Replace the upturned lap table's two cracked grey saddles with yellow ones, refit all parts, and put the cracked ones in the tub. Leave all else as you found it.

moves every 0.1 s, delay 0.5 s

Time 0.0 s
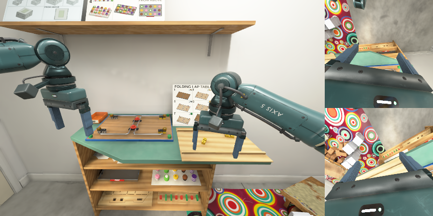C521 R540566333500600501405500532110e590538283 L431548334500600500405500531110e384507277 E519521

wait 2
R500501500e501499500 L500501500e499498500
Re502497500 Le497496501
Re503495499 Le496494502
Re503493499 Le496493502
R500501500e503492499 Le496492502
Re503492499 Le496491502
Re503492499 Le496490502
Re503492499 Le496491502
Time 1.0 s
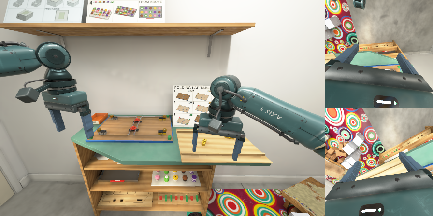C521 R540569333500600501405500532110e591540283 L431551334500600500405500531110e384508277 E519521

R500500500e502492499 Le497492502
Re502493499 L500500500e497493501
R500499500e501494499 Le498494501
L500499500
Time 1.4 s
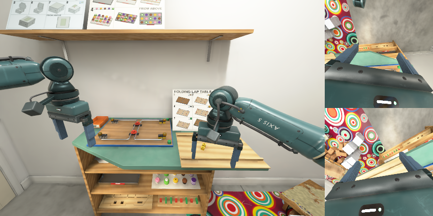C521 R540577333500600501405500532110e592545282 L431559334500600500405500531110e382512278 E519521

hold
hold
hold
hold
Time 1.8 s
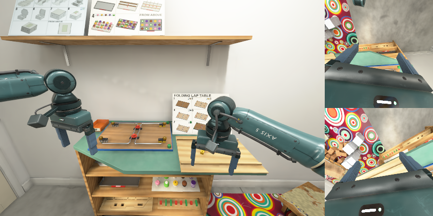C521 R540584333500600501405500533110e593548282 L431566334500600500405500531110e381515279 E519521

hold
L499500500500501499500
L497500500500503498500e497503498
L495501500500504498500e495505496
L495502500500505497500e495508496
L495503500500507496500e494512496
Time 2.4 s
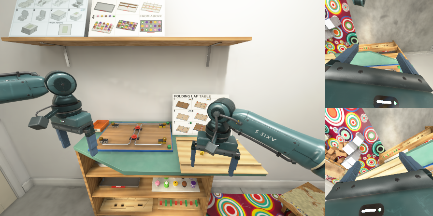C521 R540584333500600501405500533110e593548282 L431566334500600500405500531110e381515279 E519521

L495503501501509495500e493514495
L496504501501510494500e493515495
L497505500501512493500e493519496
L499506501501514492500e494521498
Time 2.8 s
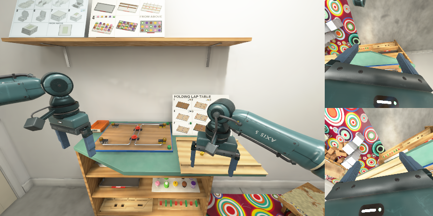C521 R540584333500600501405500532110e593548282 L430567334504600500407503537110e379519278 E519521

L502507502502516492500e495522500
L505507502503519492500e496524502
L508507503504521491500e498525505
L512508504504522491500e500526509
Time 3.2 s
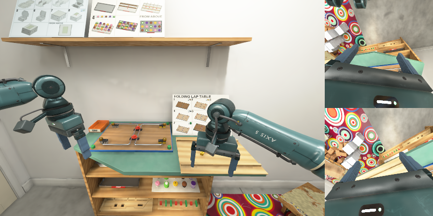C521 R540584333500600501405500532110e593548282 L428568334513599500415511551110e375526276 E519521

L516507504505524491500
L521506505506527491500e504525516
L524504506508528492500e508525521
L528502506509530493500e510519522
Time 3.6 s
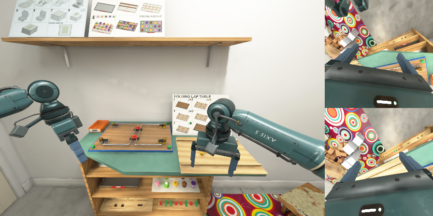C521 R540584333500600501405500532110e593548282 L430571335526597499435518574110e374537277 E519521

L531500505510532493500e512513523
L533498505511533494500e516509527
L533498505511533495500e517506526
L533497505512534497500e520501528
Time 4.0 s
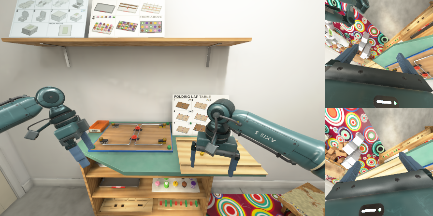C521 R540585333500600501405500532110e593548282 L439575338537593495472517595110e376548283 E519521

L533497504512534498500e521497527
L533496502512535500500e521492526
L530496502512534501500e521486524
L528496502513533502500e523484523
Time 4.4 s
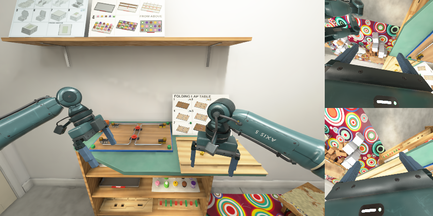C521 R540584333500600501405500532110e593548282 L453574340541590489523502597110e383552295 E519521

Re500500500 L524496502512531504500e522483519
L521496501511530505500e521479516
L517496502510528506500e519477513
L513495503509525506500e519477511
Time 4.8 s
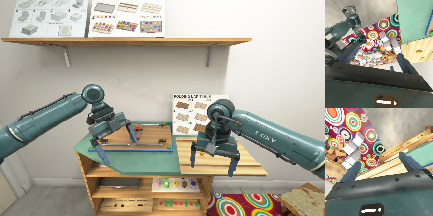C521 R540584333500600501405500532110e593548282 L468572341534593485569486571110e393548307 E519521

L511495503509523506500e516479508
L508495503508520506500e515480506
L506495503506517506500e513481504
L504495504505515506500e512483503
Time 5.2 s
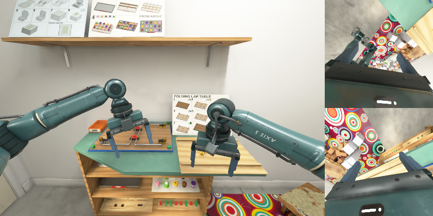C521 R540584333500600501405500532110e593548282 L477570342520597488594484530110e402540314 E519521

L503495503505512505500e510486502
L502496503504508504500e507489501
L501498502502505503500e504492500
L500498501501503502500
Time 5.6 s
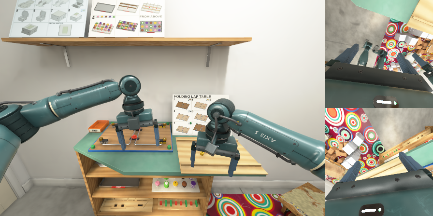C521 R540584333500600501405500532110e593548282 L481568343508600495600492497110e409531317 E519521

hold
L500500500500501500500
hold
hold
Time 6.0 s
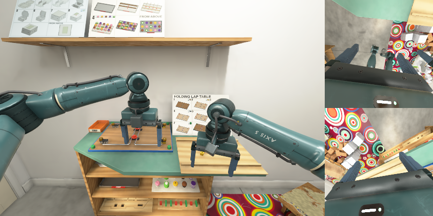C521 R540584333500600501405500532110e593548282 L482567345501600500599499483110e412526318 E519521

hold
B502502501
B506505503
B510509506
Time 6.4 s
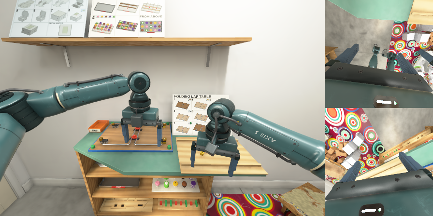C521 R540584333500600501405500532110e593548282 L482566345500600500598500481110e413525318 E519521

B515512509
B519516512
B523520514
B526523516
B529526518
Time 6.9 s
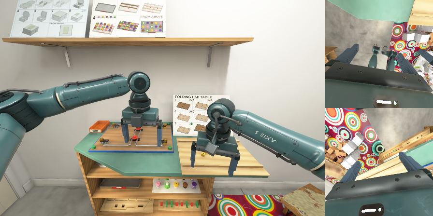C521 R540584333500600501405500532110e593548282 L481566345500600500598500481110e412525318 E519521

B533529520
B536532522
B538533523
B540535525
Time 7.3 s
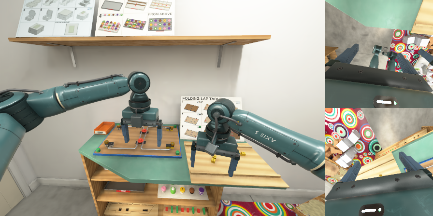C521 R540584333500600501405500532110e593548282 L481566345500600500598500481110e413526318 E519521

R500500500 B541537526
B543539527
B544539527
B545539527
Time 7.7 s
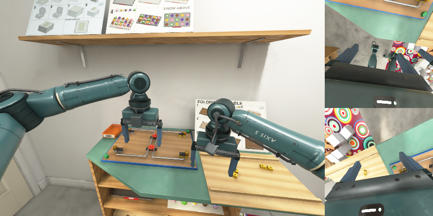C521 R540584333500600501405500532110e593548282 L481566345500600500598500482110e412526318 E519521

B544538526
B544539527
B542539527
B541537526
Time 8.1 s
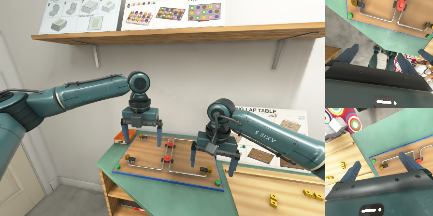C521 R540584333500600501405500532110e593548282 L482566345500600500598500481110e413525318 E519521

B540535524
B537532522
B534530521
B532528520
